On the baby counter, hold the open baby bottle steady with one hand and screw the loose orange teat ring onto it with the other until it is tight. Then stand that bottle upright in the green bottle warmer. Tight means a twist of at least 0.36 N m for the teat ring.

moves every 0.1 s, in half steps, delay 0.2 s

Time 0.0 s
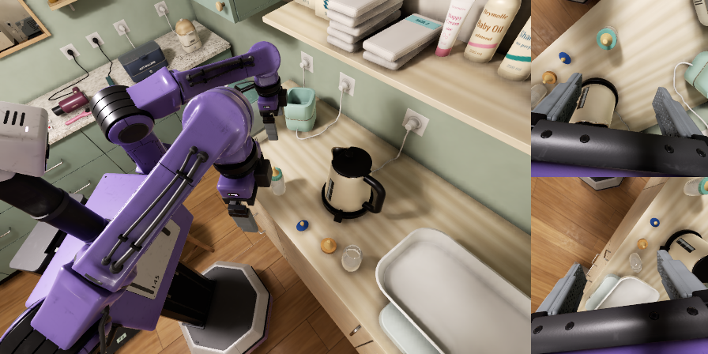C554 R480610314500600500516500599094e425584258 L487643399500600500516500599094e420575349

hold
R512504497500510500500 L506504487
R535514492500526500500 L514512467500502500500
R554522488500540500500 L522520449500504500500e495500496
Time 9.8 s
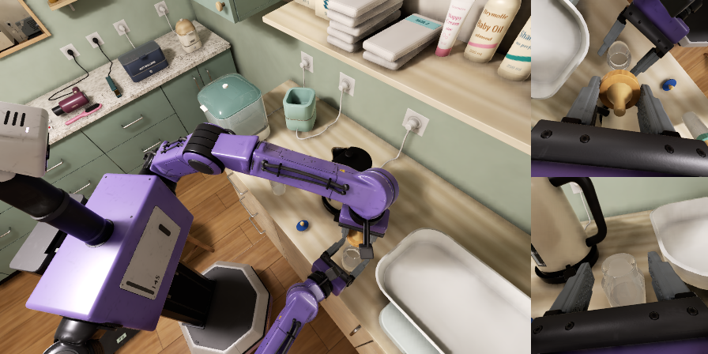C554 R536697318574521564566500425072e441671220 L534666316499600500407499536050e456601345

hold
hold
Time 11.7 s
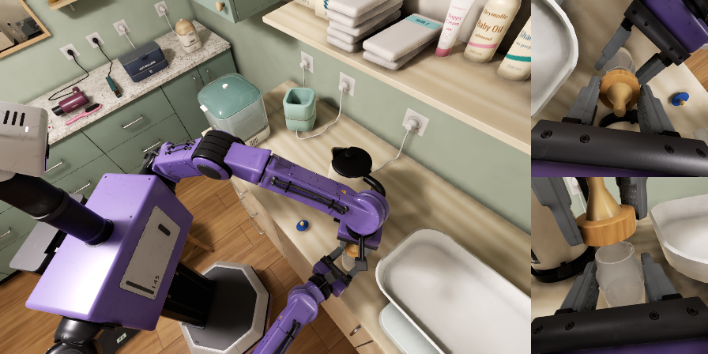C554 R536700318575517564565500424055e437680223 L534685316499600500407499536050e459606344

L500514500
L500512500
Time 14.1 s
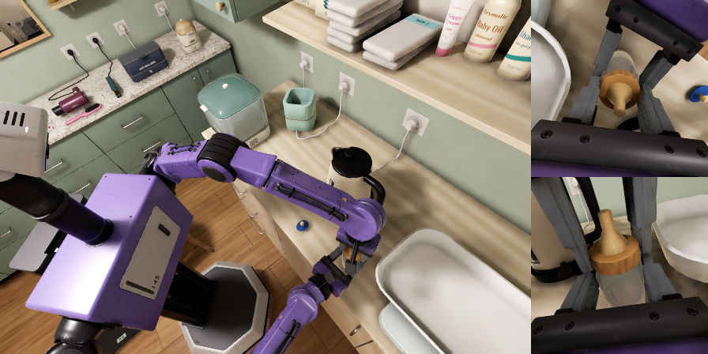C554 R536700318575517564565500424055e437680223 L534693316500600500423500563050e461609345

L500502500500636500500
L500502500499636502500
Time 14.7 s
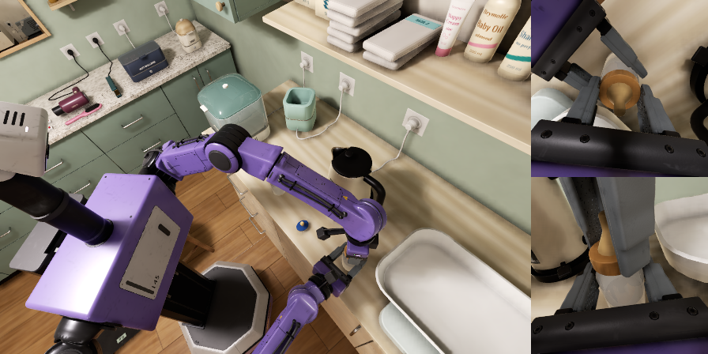C554 R536700318575518564565500424055e437679223 L534693316500600500533500595050e464610352

L499502502499636502500
L500502500500636500500
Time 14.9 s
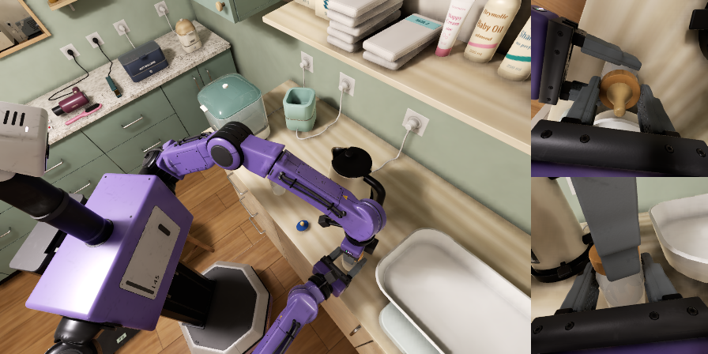C554 R536700318575517564565500424055e437680223 L534693316500600500567500574050e465610354

L500502500500636500500
L500502500500636500500e516522532
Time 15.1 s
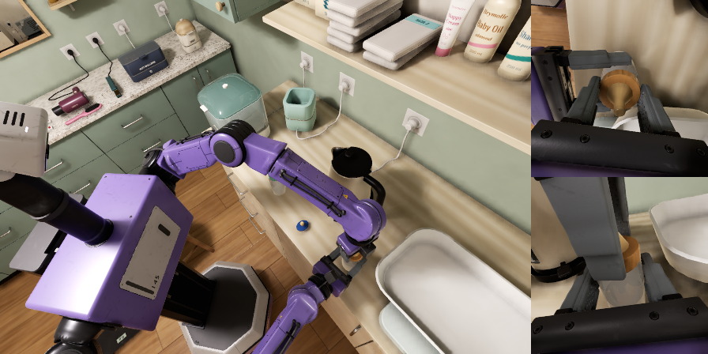C554 R536700318575518564565500424055e437680223 L534694316500600500591500541050e466611357

L500502500500636500500
L499502502500636500500
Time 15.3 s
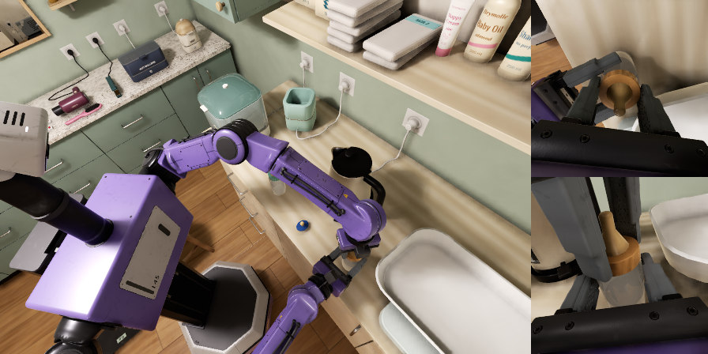C554 R536700318575518564565500424055e437680223 L534694316500600500600500502050e467612359

L499504502500636500500
L500504500500636500500
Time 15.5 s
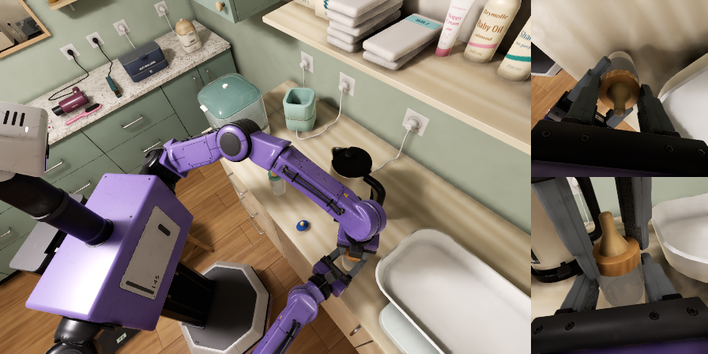C554 R536700318575518564565500424055e437680223 L534694315500600500593500462050e468614362

L500504500502632501500
L502502501502620501500
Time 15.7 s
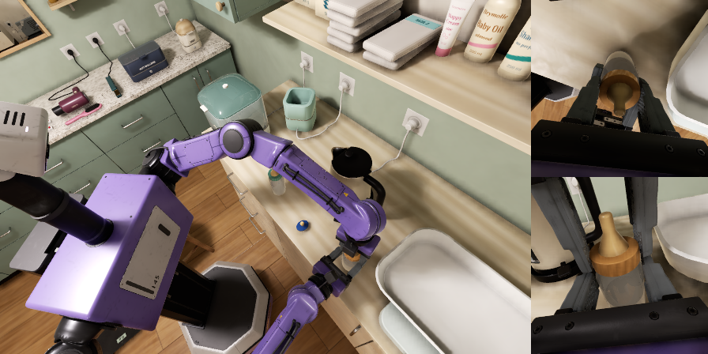C554 R536700318575517564565500424055e437680223 L534694316500600500570500429050e469616364

L500504500500606500500
L500502500500586500500
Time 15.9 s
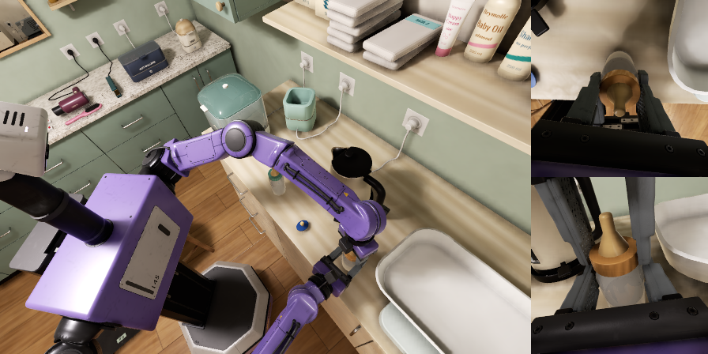C554 R536700318575517564565500424055e437680223 L534694316500600500537500407050e470617366

L500502500500570500500
L500502500500556500500e506516510
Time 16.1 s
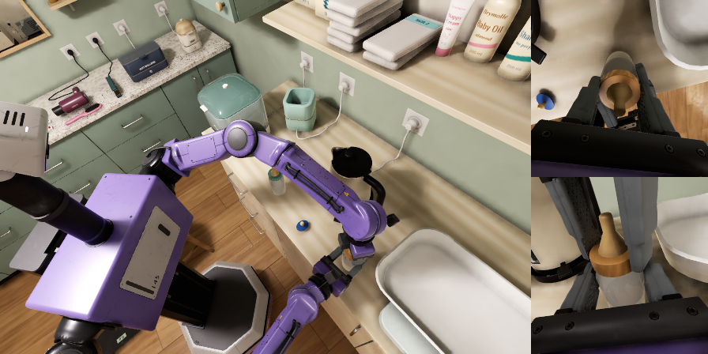C554 R536700318575518564565500424055e437680223 L534694316500600500507500400050e470619367

L500502500500544500500
L500502500500528500500
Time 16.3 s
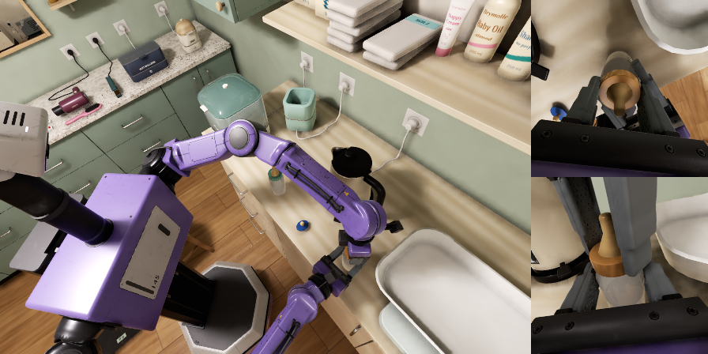C554 R536700318575518563564500423055e437680223 L534694316500600500488500401050e471620368

hold
hold
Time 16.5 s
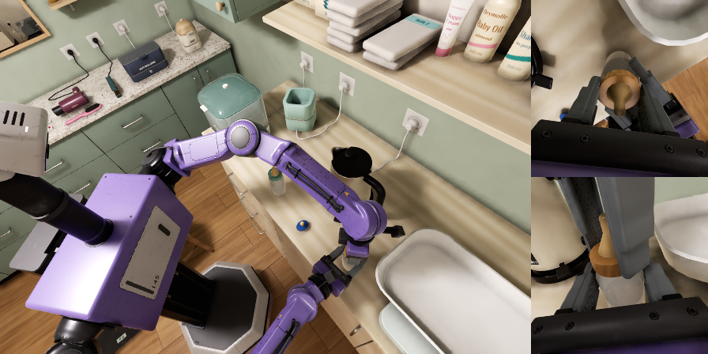C554 R536700318576517563564500423055e437680223 L534694316500600500476500403050e471621369

hold
R500500500500496500517 L500502500500504500540
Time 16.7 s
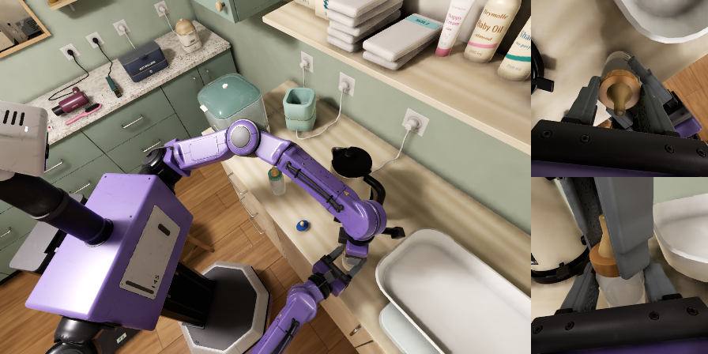C554 R536700318576517563564500423055e437680223 L534694316500600500474499403050e471622369

L500502500500504500540
L500502500500504500536
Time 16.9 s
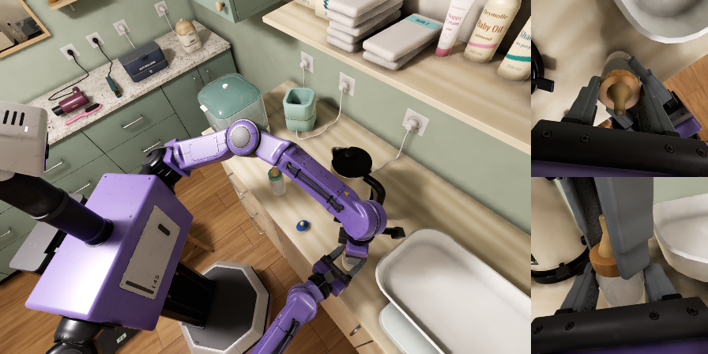C554 R536700318576517563564500423055e437680223 L534694316500600500474500403050e471622369

hold
R493498501
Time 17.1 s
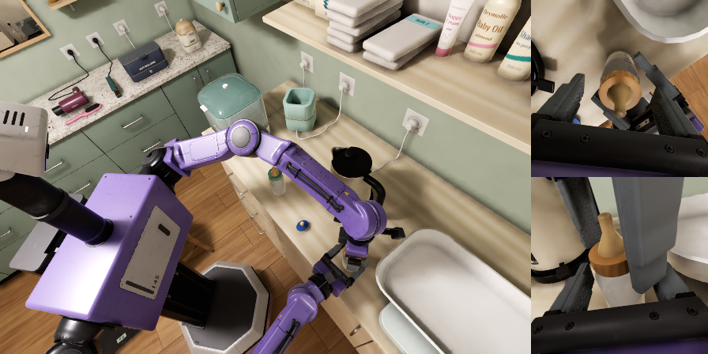C554 R537700317576518563564500423073e437680223 L534694316500600500473500404094e471622369

R479494488 L499492497500498500500
R461490470 L498486499501496498500
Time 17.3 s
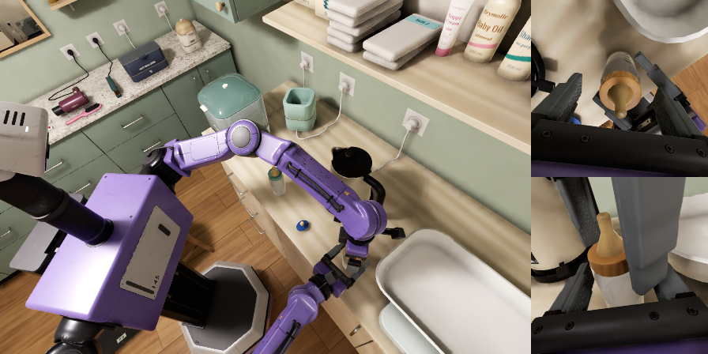C554 R536700318575517564565500424073e437680223 L534694316500600500472500404094e471622369

R439484451 L502476501501490494500
R429480435 L503470499501486489500
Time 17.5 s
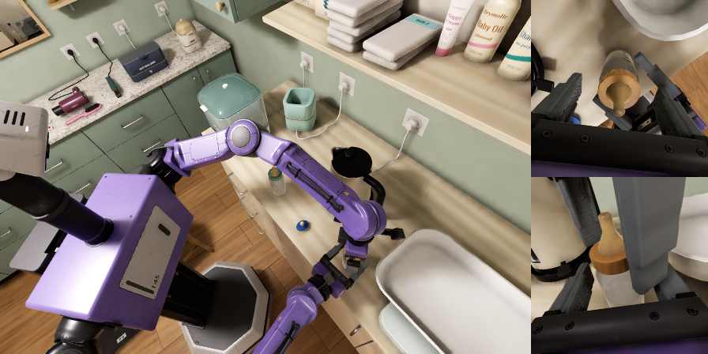C554 R535700317575517564565500424073e437680222 L533694316499600500472499404094e471622369

R441472420 L503464499502484477500
R462468408 L506462501502482463500
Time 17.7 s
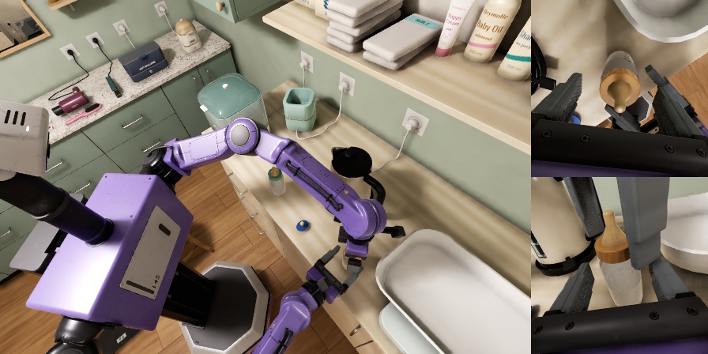C554 R530698312575518564565500424072e434679217 L534692316501600500475500403094e471620370

R487464398 L508458502502480450500
R505462392 L508456502500478440500
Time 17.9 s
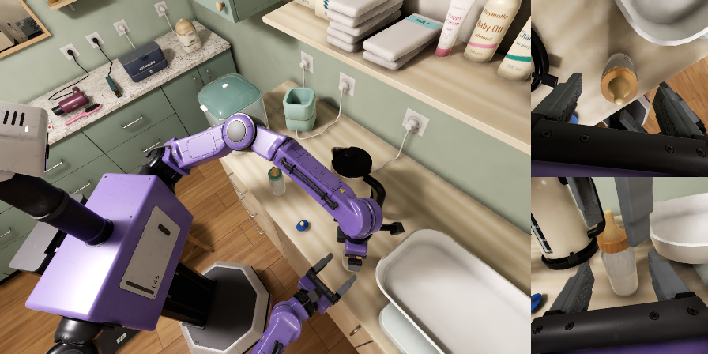C554 R524696305575518564565500424072e429678209 L534689316508600501480503402094e470617371

R519462391 L500460500498480435500e450414512
R524464394 L492466498498480430500e444414491
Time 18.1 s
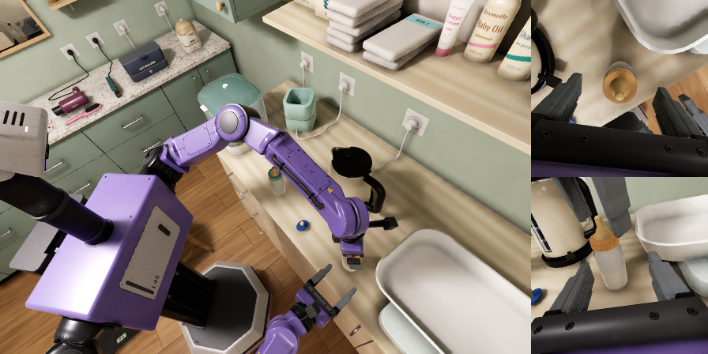C554 R523693297575517564565500424072e426675202 L535685316523597502487506401094e467611373

R525466401 L486482498496482429500e444422464
R524470414 L485498499496484429500e445434434
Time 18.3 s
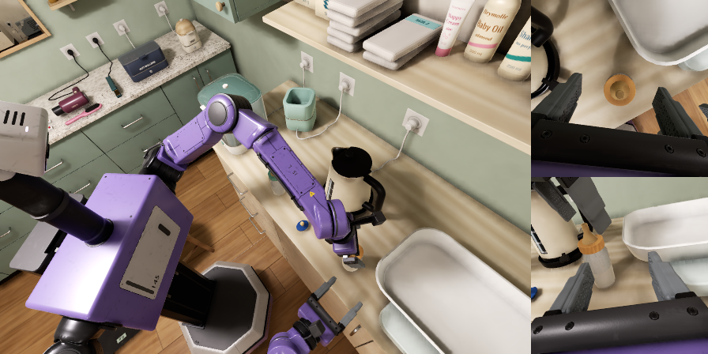C554 R525690287575517564565500424072e423669197 L535682316542591504494507400094e463604374

R517480442 L485510499494486433500e455456418
L488514501495490437500e469480416
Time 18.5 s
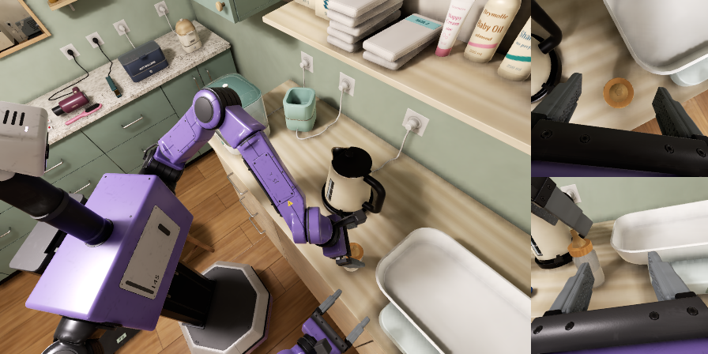C554 R527687279575517564565500424072e422663193 L534680316560579506501507400094e459596372

L491512500495492446500
L494510499495496455500
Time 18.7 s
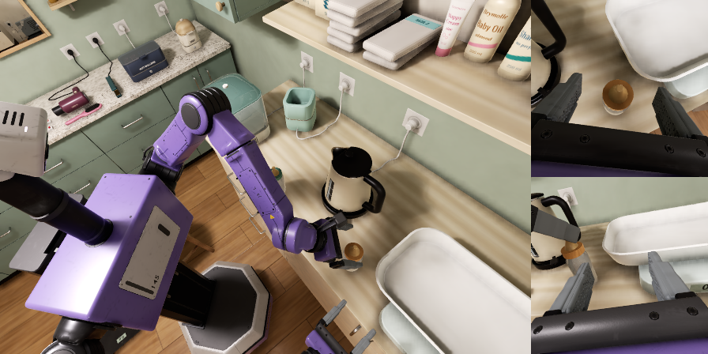C554 R529685274575517564565500424072e421659191 L532681316575566508507505400094e454592365

L496506498496498471500
hold
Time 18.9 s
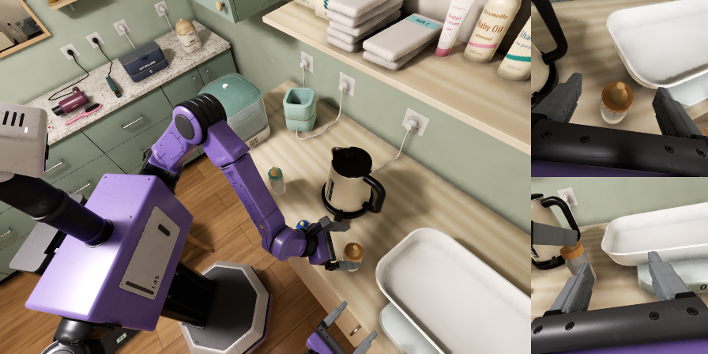C554 R529685273575517564565500424072e420659191 L532682316584554509509502400094e452591359

R500500500
hold
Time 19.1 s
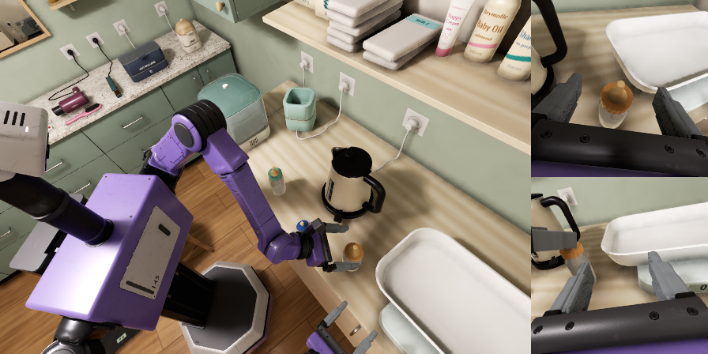C554 R529685273575517564565500424072e421659191 L531683316588546509509500400094e452592355

hold
L510526503502498483484
L521552503504498469500e534562448
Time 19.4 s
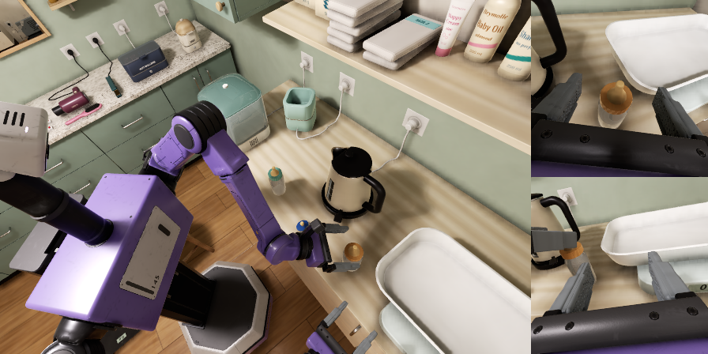C554 R529685273575517564565500424072e421659191 L531683316588546509510500400094e452592354

L526574501505500458500e556598447
L525574499505502458500e558610461
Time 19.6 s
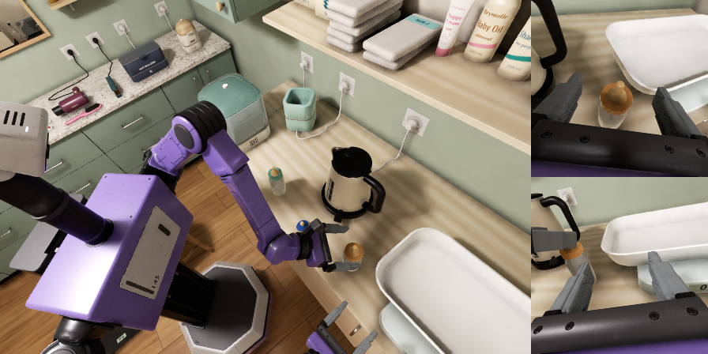C554 R529685274575517564565500424072e421659191 L532683316589544509510500401080e453593353

L519568498502502468500e553602483
L513556502501502479500e542584500
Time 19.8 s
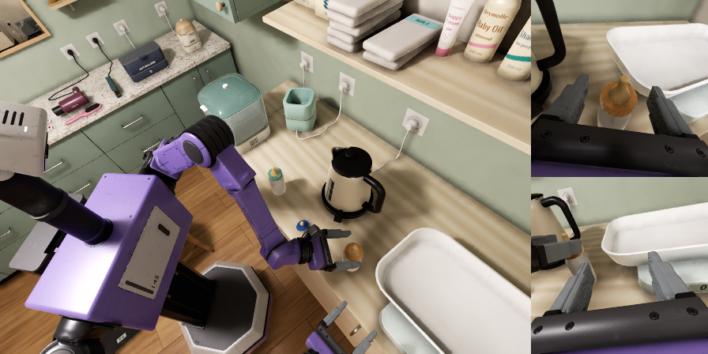C554 R529685273575517564565500424072e421659191 L534690316594533510511500401078e457601348

L505534503e528552511
hold
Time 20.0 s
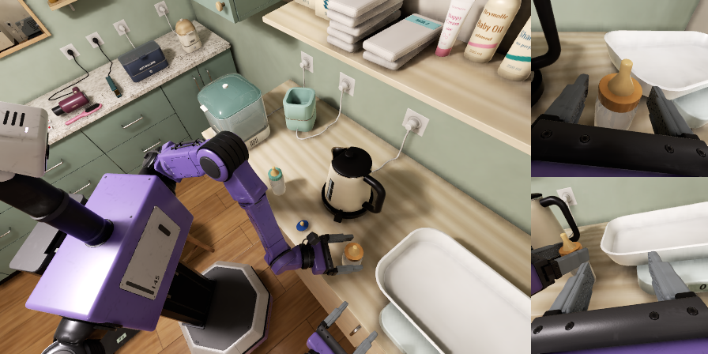C554 R529685273575518564565500424072e421659191 L536696316597522510510500401078e462610345

hold
hold
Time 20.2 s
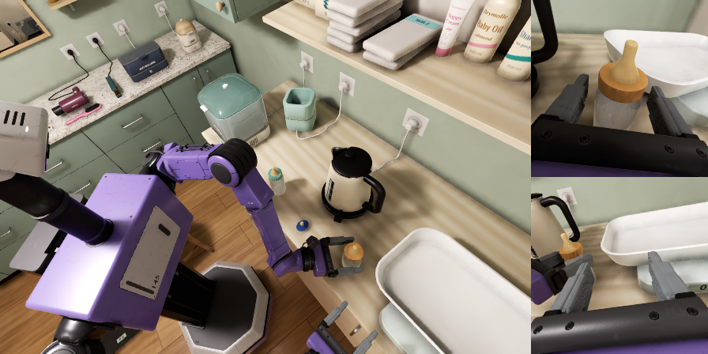C554 R529685273575518564565500424072e421659191 L537700316598518510510500400078e465616346

L500500500500500500470
hold
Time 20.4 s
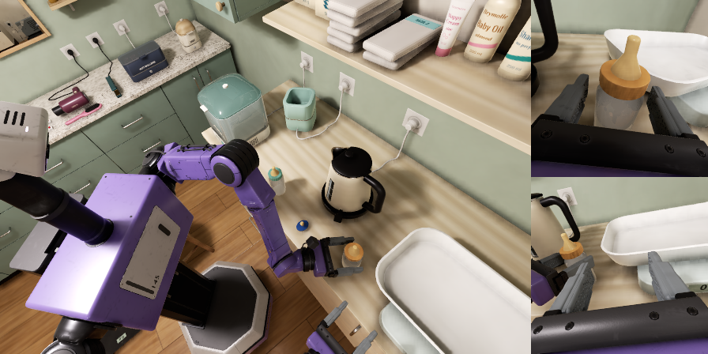C554 R529685274575518564565500424072e421659191 L537700316598517510510500400078e465617347

hold
L500500500
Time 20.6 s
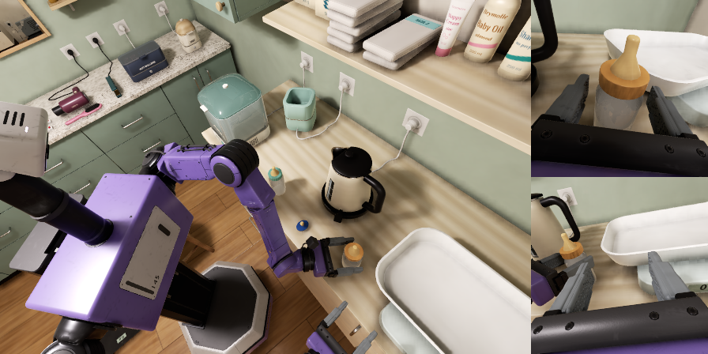C554 R529685273575517564565500424072e421659191 L537700316598517510510500400063e465617347

L499496502
L488478512
